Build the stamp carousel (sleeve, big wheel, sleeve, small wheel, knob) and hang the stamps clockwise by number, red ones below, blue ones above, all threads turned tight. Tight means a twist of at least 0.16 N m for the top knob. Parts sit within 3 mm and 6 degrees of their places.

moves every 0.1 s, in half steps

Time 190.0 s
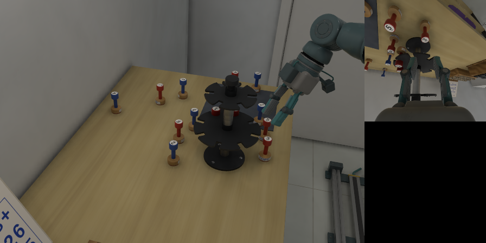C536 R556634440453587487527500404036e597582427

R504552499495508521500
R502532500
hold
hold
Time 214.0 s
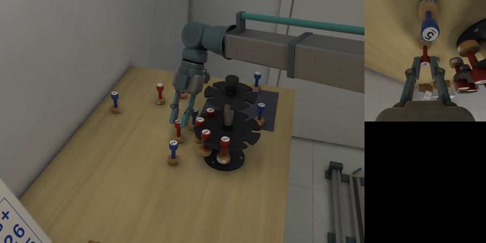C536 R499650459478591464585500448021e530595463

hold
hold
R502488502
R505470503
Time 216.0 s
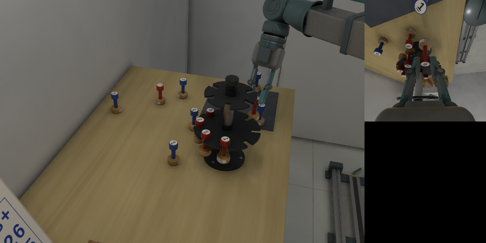C536 R550633462478590464585500448021e576580462

R510526464
hold
R501504494
R500502498500502500500
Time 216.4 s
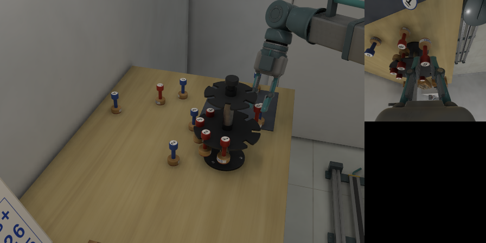C536 R551636457478591464585500448021e578583457

hold
R500500500
R498500498
R491500491
R479502483
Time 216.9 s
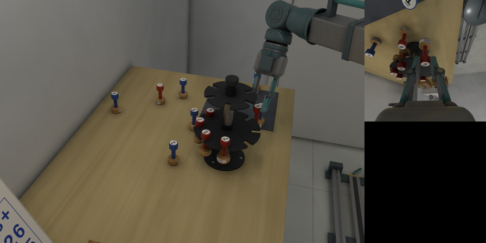C536 R551636457478591464585500447021e577583457

R468506475
R461506472
R458506480
R458506493
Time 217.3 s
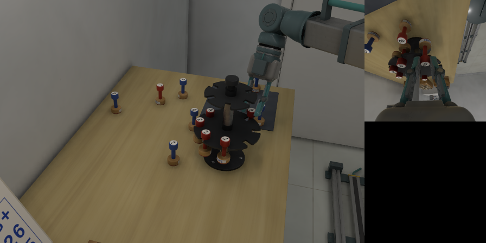C536 R545637453478591464585500447021e573583454

R459504509
R459504523
R456504527
R454506528
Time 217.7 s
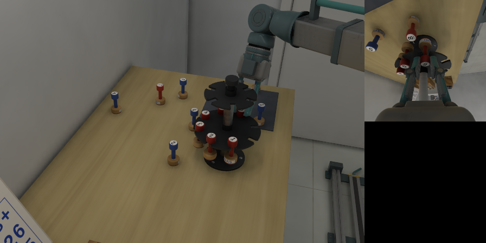C536 R540638455478591464585500447021e567584456

R455504522
R460504515
R471500507
R484500503500500500515
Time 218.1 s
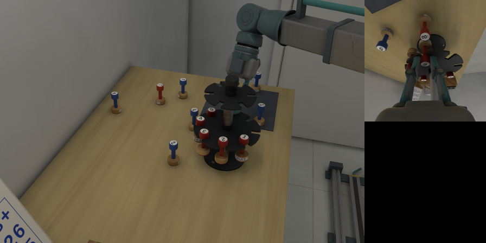C536 R533638458478591464585500447021e561585459

hold
hold
hold
hold
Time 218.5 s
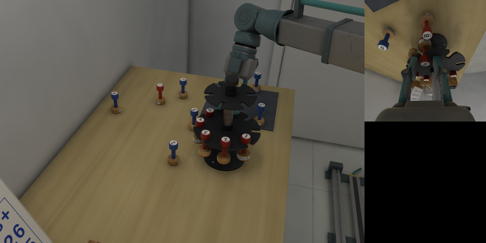C536 R532638458478591464585500447036e560585460

hold
R500500500
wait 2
R508496513
R515492530
R513496557
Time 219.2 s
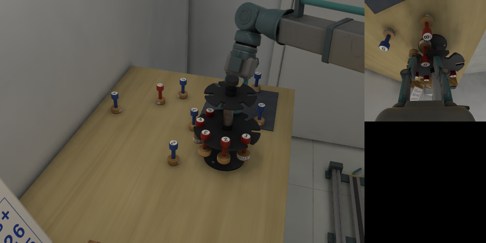C536 R533638460478591464585500447036e561584461

R501502579
R468506592
R434508594
R406508592500498500500
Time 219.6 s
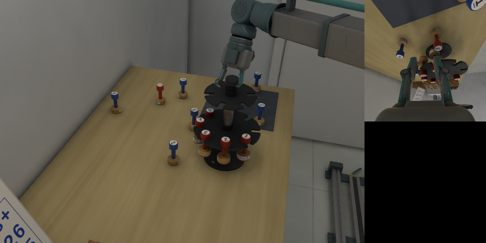C536 R530638472478590464585500447036e557585473

R389506593
R382506594
R380506594
R379506593
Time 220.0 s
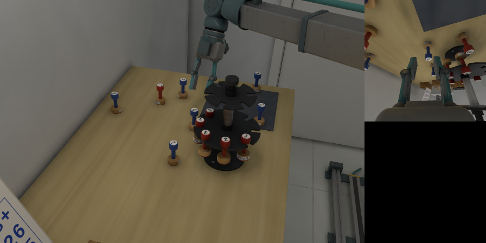C536 R512639487478590463585499448036e540586488

R379506593
R381506592
R387506587
R406504572
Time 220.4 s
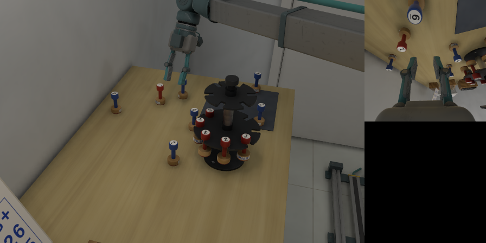C536 R493640501478590463585499448036e522587503

R430502554
R459502533
hold
hold
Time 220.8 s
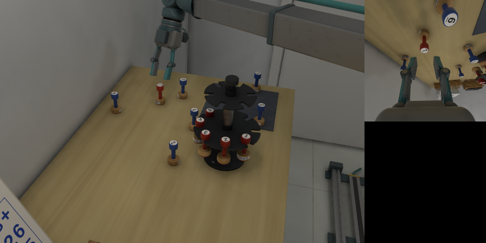C536 R485641508478590463585499448036e513587510

hold
hold
R500516500
R500534500
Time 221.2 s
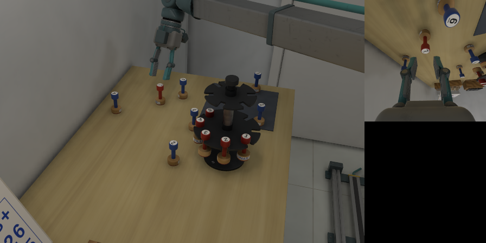C536 R484641508478590464585500448036e513588510

R500548500
R500552500
R500540500
R500526500500500500478
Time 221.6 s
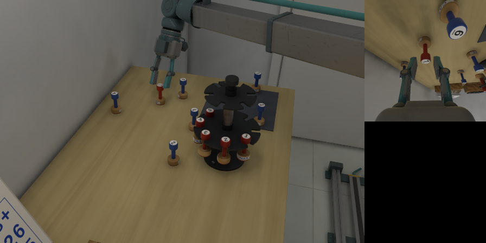C536 R484649508478590463585500448036e513594510

R500514500
hold
hold
hold
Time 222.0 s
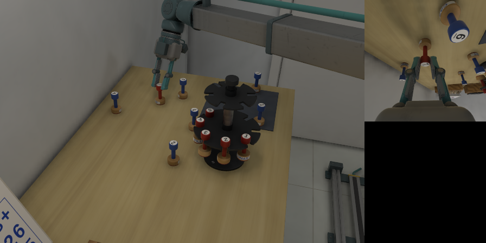C536 R484650508478590464585500448022e513596510

hold
hold
hold
R504488497500500500490
R509476494
